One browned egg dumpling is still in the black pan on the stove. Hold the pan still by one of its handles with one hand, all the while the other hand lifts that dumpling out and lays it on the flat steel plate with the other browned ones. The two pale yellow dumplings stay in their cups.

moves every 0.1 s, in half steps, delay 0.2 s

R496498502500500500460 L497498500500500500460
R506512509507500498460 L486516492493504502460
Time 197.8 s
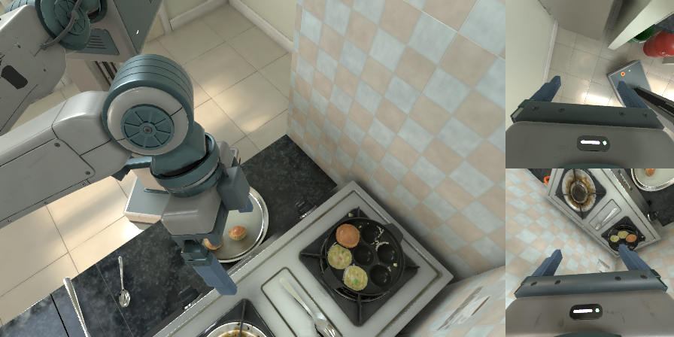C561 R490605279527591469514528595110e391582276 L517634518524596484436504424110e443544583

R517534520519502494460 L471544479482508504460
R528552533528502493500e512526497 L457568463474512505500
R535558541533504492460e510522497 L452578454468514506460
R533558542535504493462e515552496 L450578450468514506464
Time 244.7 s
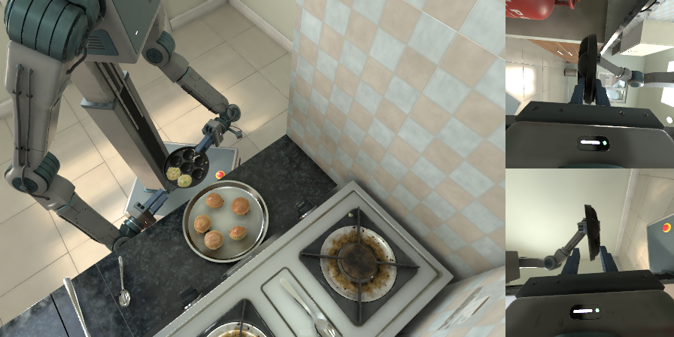C561 R410763374558498581501600501038e354680352 L435762412447499415500400501018e409694478

R524498538
R519498532
R513498520
hold
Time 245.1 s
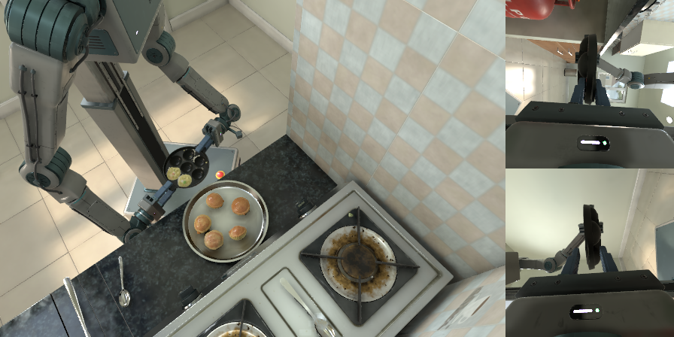C561 R416764381558497581502600503038e355682357 L435762412447499415500400501018e409694478

hold
hold
R499498502500500500462
hold
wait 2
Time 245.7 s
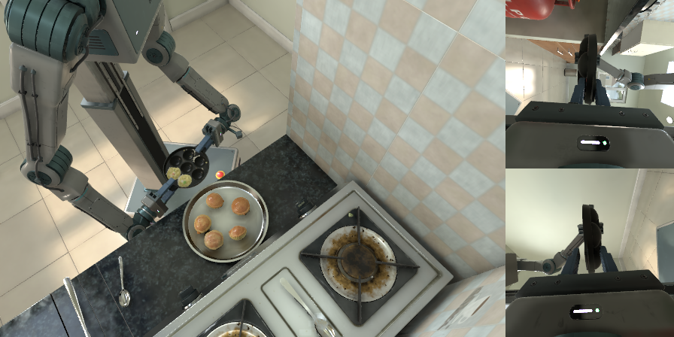C561 R417764383558497581502600503038e355682357 L435762412447499415500400501018e409694478

hold
hold
hold
hold
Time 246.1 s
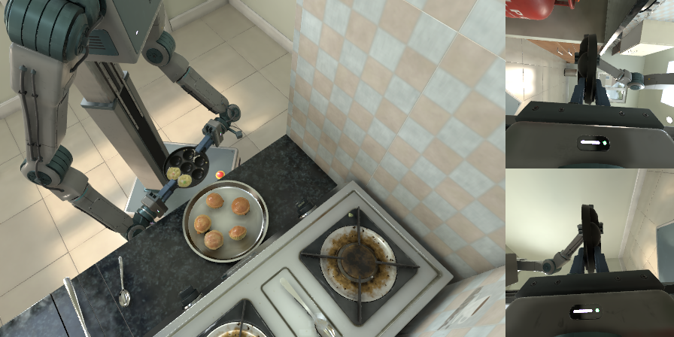C561 R417764383558498581501600502017e355682357 L435762412447499415500400501018e409694478

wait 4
R499496504
hold
hold
L499492502495500504534
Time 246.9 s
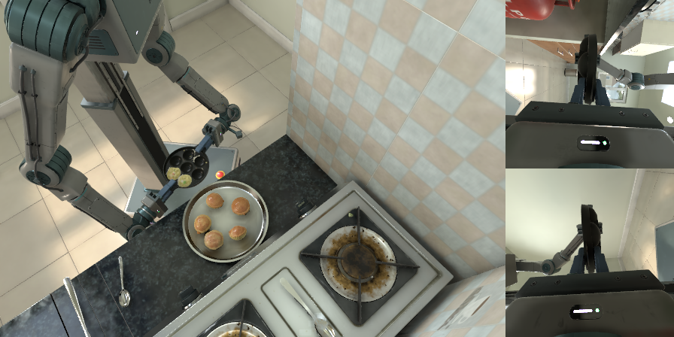C561 R417764383558498581501600502017e354682357 L435762412447499415500400501018e409694478

hold
hold
hold
L499496502
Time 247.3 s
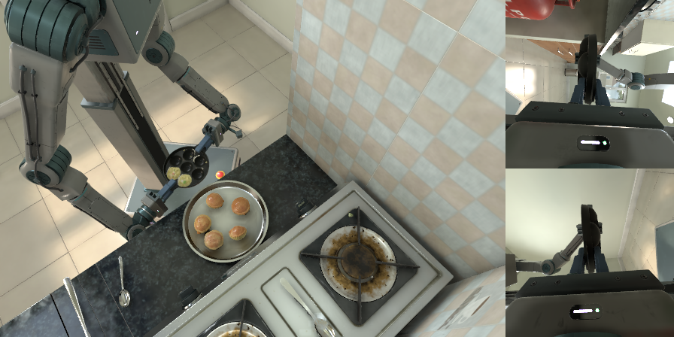C561 R417764383558498581501600501017e354682357 L435762412447499415499400501026e409694478

hold
R500490503 L504498511
L514500528
L527500547
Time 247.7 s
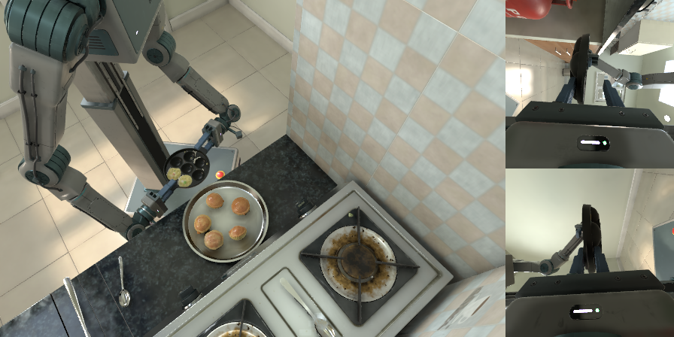C561 R417764383558500581500600500018e354681357 L435762412447497415501400503052e410694478

L535502563
L544502575
L548502583
R502486501 L542502571
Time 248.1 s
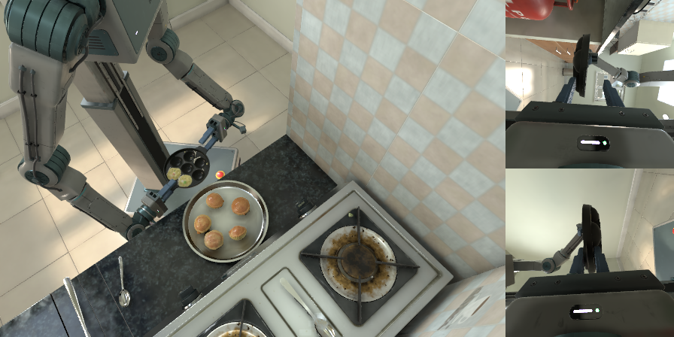C561 R417764383558500581500600500018e354681357 L441762421447497415501400503052e413695484

R506476499505502496500 L524500545
R510462500505504496500 L510498517
R513452500506506495500
R516440499506508495500
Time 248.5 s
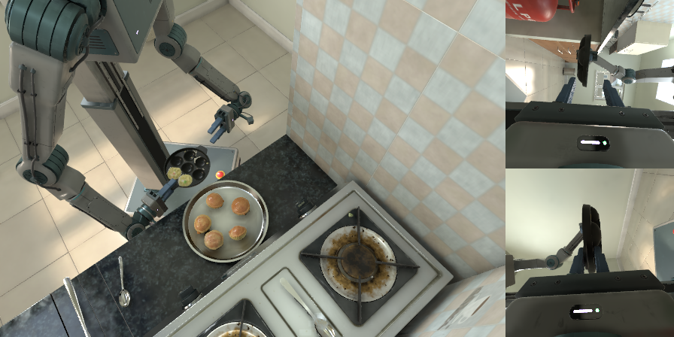C561 R418762383559500581500600500018e351680357 L447763430447497415501400503052e418696489

R520430497506508495500
R525416496505510496500
R532404497507512498500
R539392494506516495500
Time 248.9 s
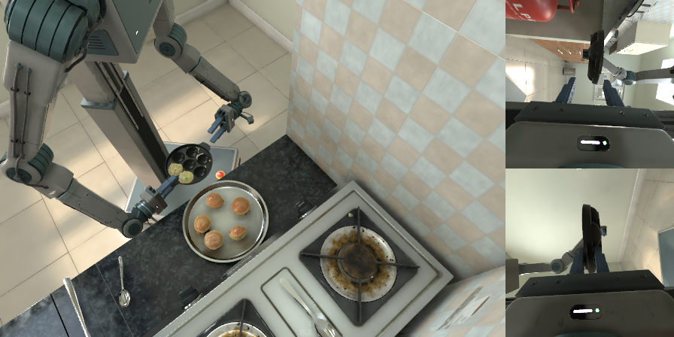C561 R421752382563500577500600500018e343674356 L446763430447497415501400503052e418696489

R545382493506516495500
R549376494506518495500
R555374496506518495500
R561376495506518495500
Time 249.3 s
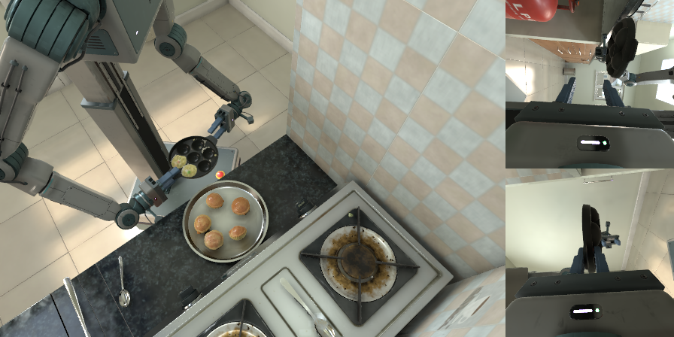C561 R429734381571501570500600500018e333664352 L446763430447497415501400503052e418696489

R566378494505516494500
R572384494505516494500
R579390494505516494500
R587396490505514494500
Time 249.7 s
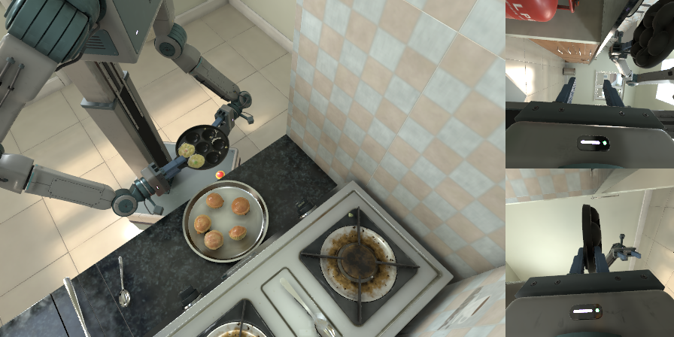C561 R440715379578501562500600499018e328656347 L446763430447497415501400503052e418696489

R592402486505512494500
R599410481505510494500
R603418475
R605424469505504494500
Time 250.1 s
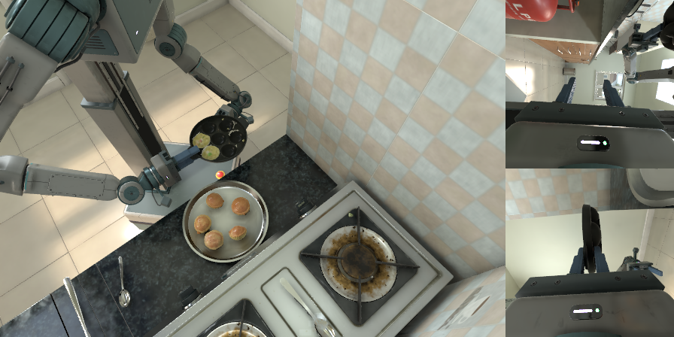C561 R455699377583501555499600500018e330655340 L446763430447497415501400503052e418696489

R604430460
R603434452503498492500
R601438445503496492500
R596442437502494494500
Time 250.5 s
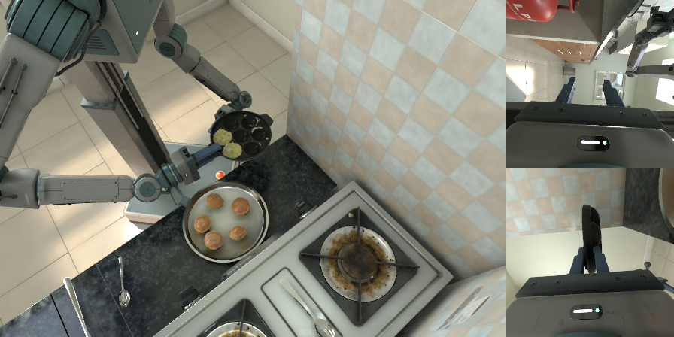C561 R472688369584500554500600500018e341659328 L447763430447497415501400503052e418696489

R594446430504494495500
R589448424504492495500
R586450417504492495500
R582450414502492494500
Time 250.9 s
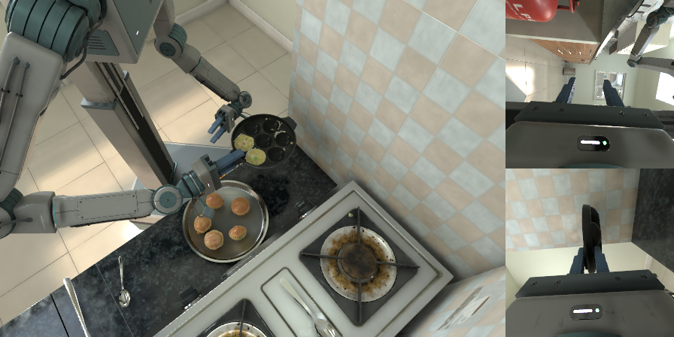C561 R488680357582500557500600501018e357657311 L447763430447497415501400503052e418696489

R580454410501494496500
R578458406
R576462402504498495500
R572468399504498495500
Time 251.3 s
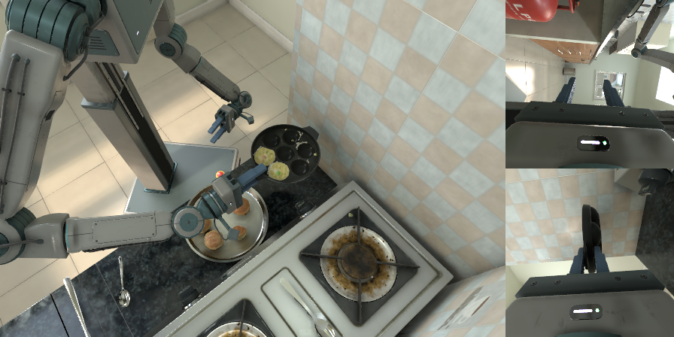C561 R502674342579501561499600500018e371651298 L447763430447497415501400503052e418696489

R569472397504500495500
R569478394
R567484393502506494500
R566490394502508494500
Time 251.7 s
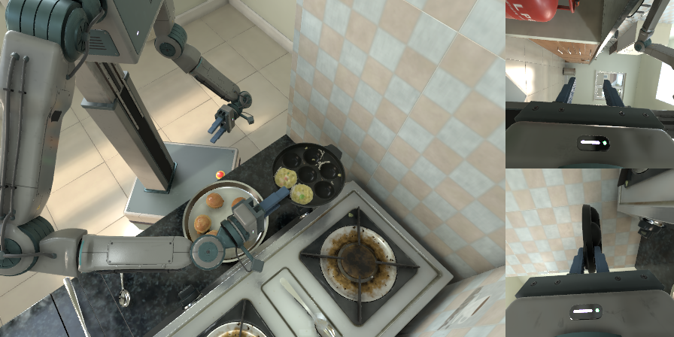C561 R514671323579501562499600500018e382651295 L447763430447497415501400503052e418696489

R563496398504510495500
R559498404504510495500
R550500415504510495500
R541500428504510495500
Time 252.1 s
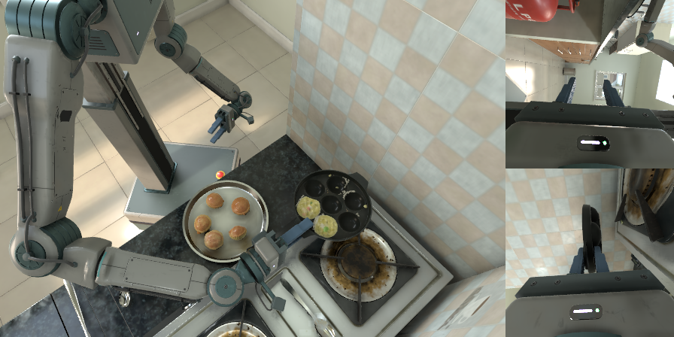C561 R525671305581502558498600499018e393656296 L447763430447497415501400503052e418696489

R533498442504510495500
R526498455
R522496464502506494500
R515494474
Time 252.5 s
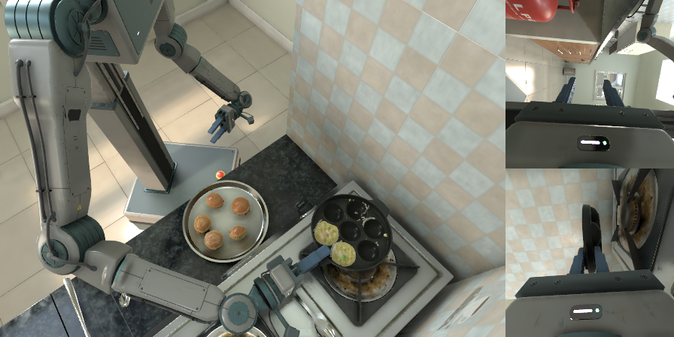C561 R532673293584503554498600499018e402658297 L447763430447497415501400503052e418696489

hold
hold
R498488503506500492500
hold
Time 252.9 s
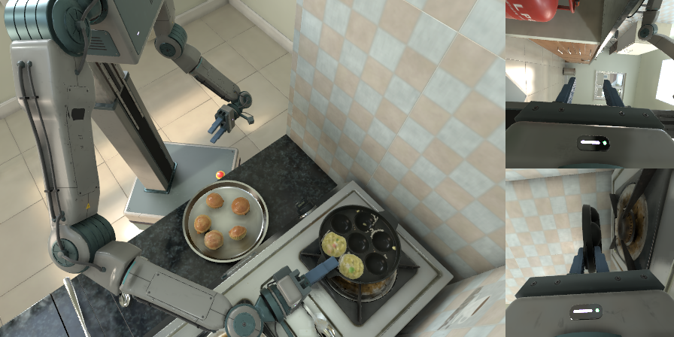C561 R534674289585503553498600498018e405659298 L447763430447497415501400503052e417696489

R496488505504500491500
R498488503504500491500
hold
hold
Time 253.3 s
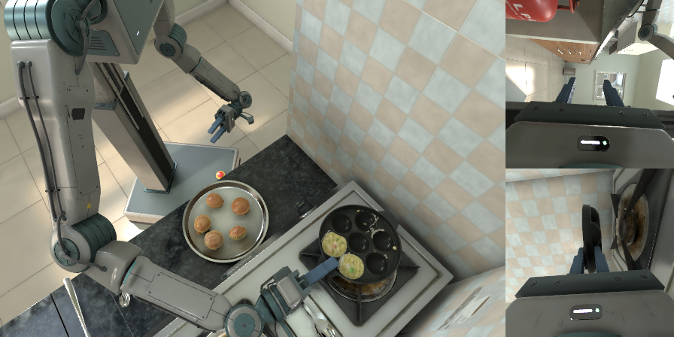C561 R534674289585501553500600499018e405659298 L447763430447497415501400503052e418696489

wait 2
R495488506
R494486508
L495496504
R495486506505500494500
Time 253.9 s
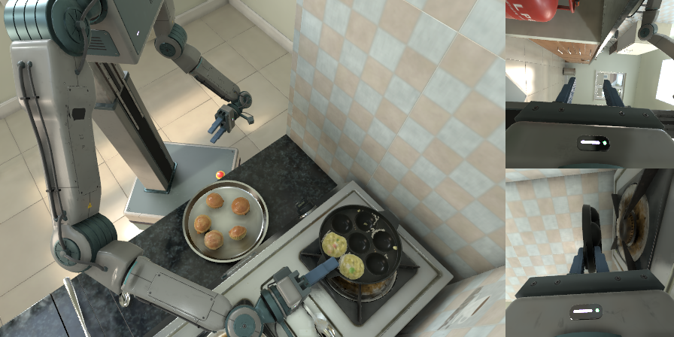C561 R534674289585500553500600500018e405659298 L447763430447497415501400503052e418696489

hold
hold
hold
R503496500501502498500
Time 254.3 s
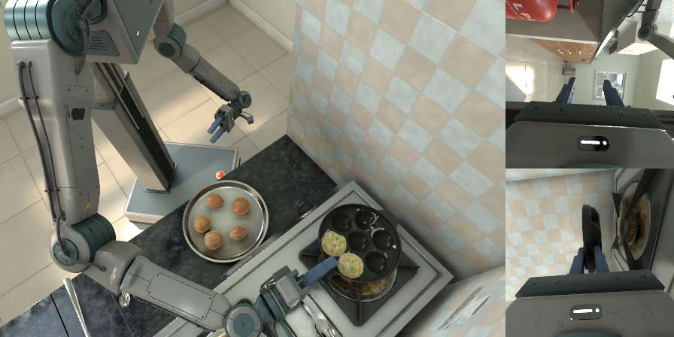C561 R533673289585500553500600500018e405659298 L446762430447497415501400503052e417696489

R508504496499502502500 L499498502
R512510494495502506500
R512512494494500505500
R512512494492500507500
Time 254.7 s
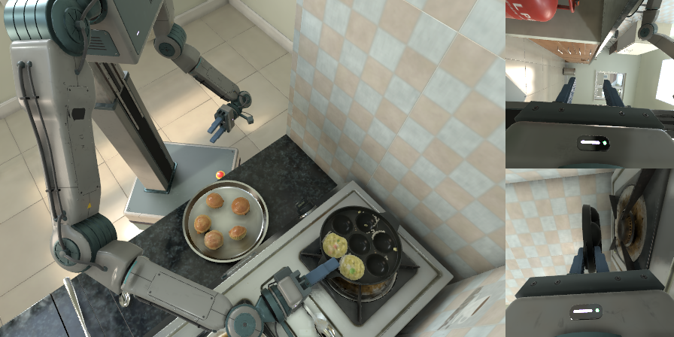C561 R535675288585504552496600498018e407660299 L446762430447497415501400503052e417696489

R511510496493500510500 L498498503
R508508499493500510500
R504508501493500510500
R502506501491500508500
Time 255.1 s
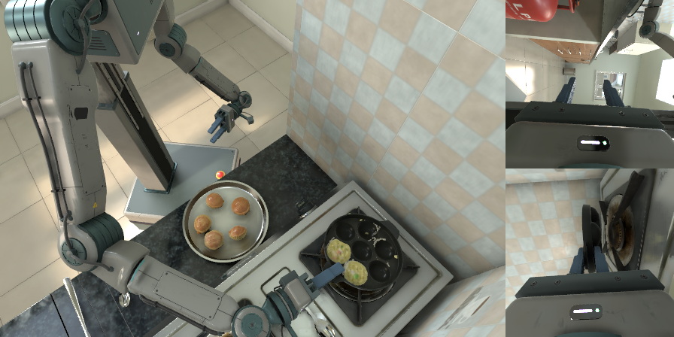C561 R537679287584516551487599491018e410659299 L446763430447497415501400503052e417696489

R502506501493500510500
R499510502490500513500
R499512502490500513500
R496512502488500513500
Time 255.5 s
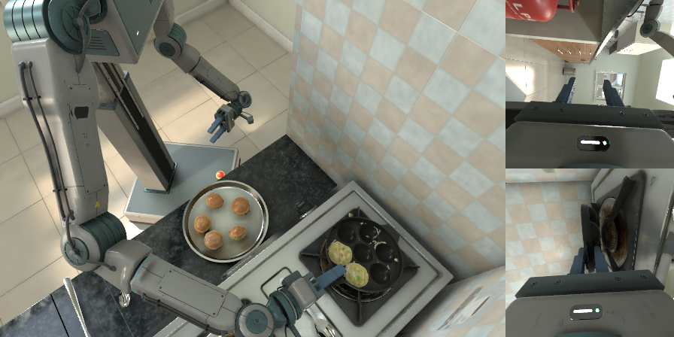C561 R538682286583525550479597486016e411659299 L446762430447497415501400503052e417696489

R496512502488500513500
R496514502486500515500
R496516502486500515500
R498510503490500510500
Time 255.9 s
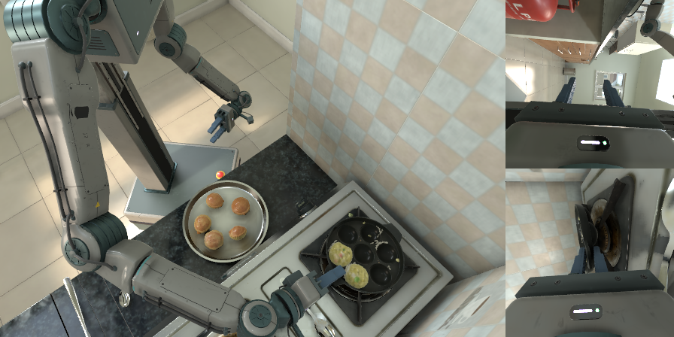C561 R538685286580536548470593480015e412659298 L446762430447497415501400503052e417696489

hold
R499498504
hold
hold
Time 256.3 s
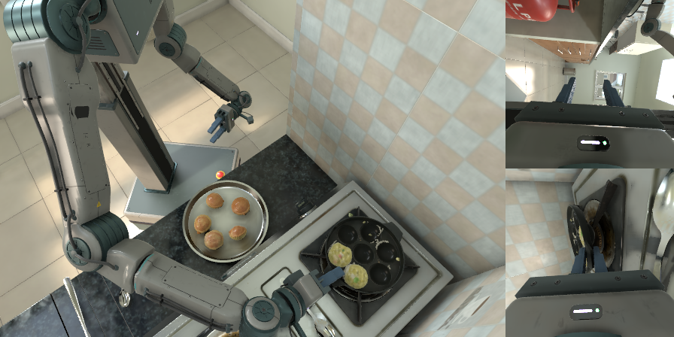C561 R538687286578541547466591477014e412659298 L446762430447497415501400503052e417696489

R499498504495500504519
hold
hold
hold
hold
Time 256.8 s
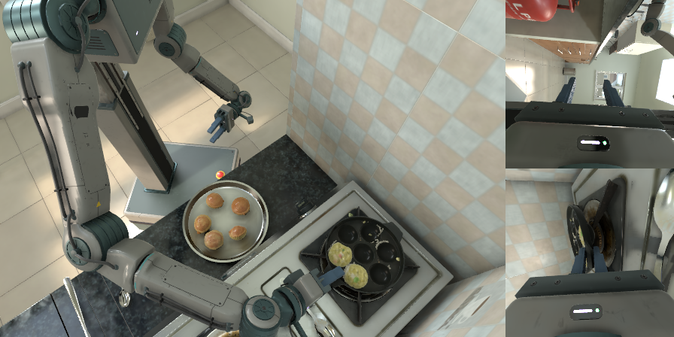C561 R538687286578542546465591476017e413659298 L446762430447497415501400503052e417696489

hold
R491494498
R483488492
R474482488
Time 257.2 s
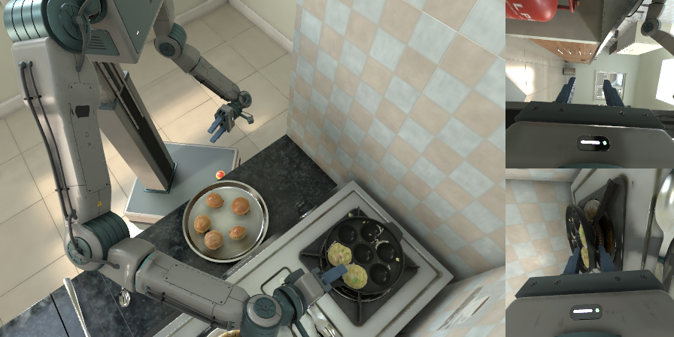C561 R538687286577543546465590475033e413659298 L446762430447497415501400503052e417696489

R469478485
R463474480
R453470475
R449454477
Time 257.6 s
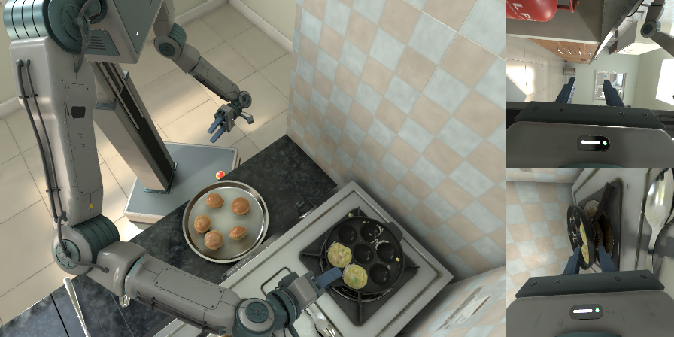C561 R533684284578543546464590475033e408655295 L446762430447497415501400503052e417696489

R450432487
R456414499
R458404509
R466420512
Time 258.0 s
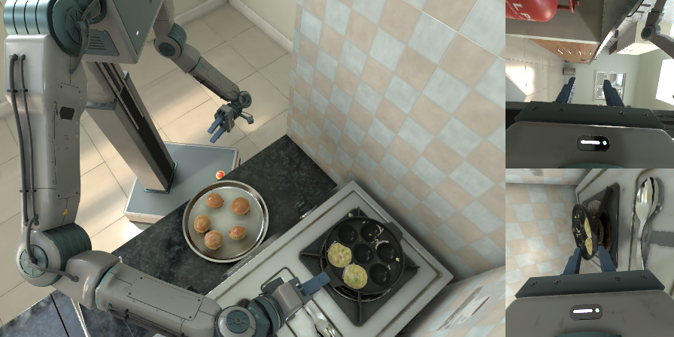C561 R525675280578543546464590475033e398642287 L446762430447497415501400503052e417696489

R480448510
hold
hold
hold
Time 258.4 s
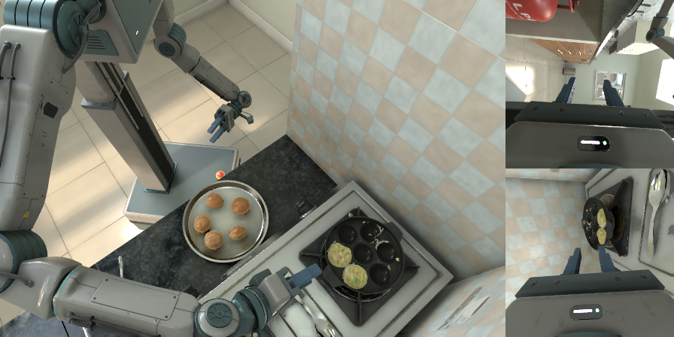C561 R521665282577544546464590475033e392628281 L446762430447497415501400503052e417696489

hold
hold
hold
R496498502
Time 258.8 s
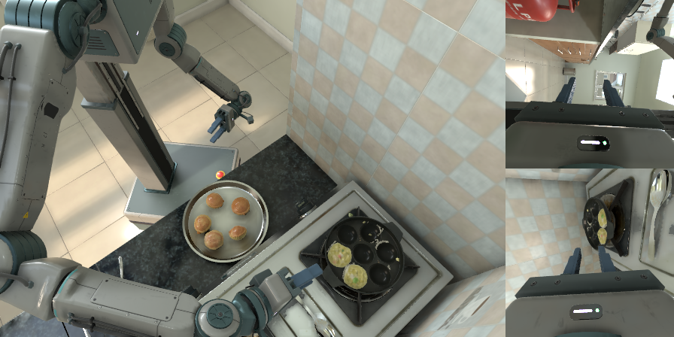C561 R521665282577543546464590475033e392628281 L446762430447497415501400503052e417696489

R497500500
hold
hold
hold
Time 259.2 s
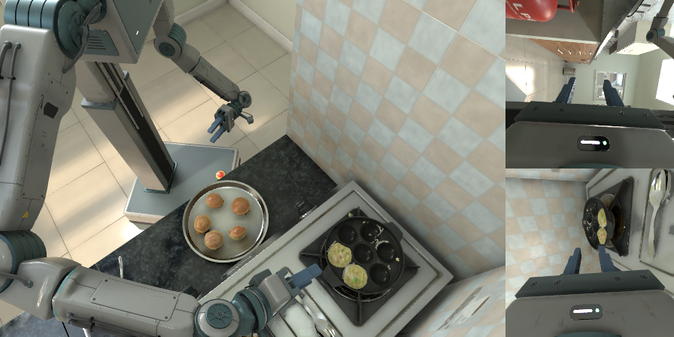C561 R521665282577543546464590475033e392628281 L446762430447497415501400503052e417696489

hold
hold
hold
hold
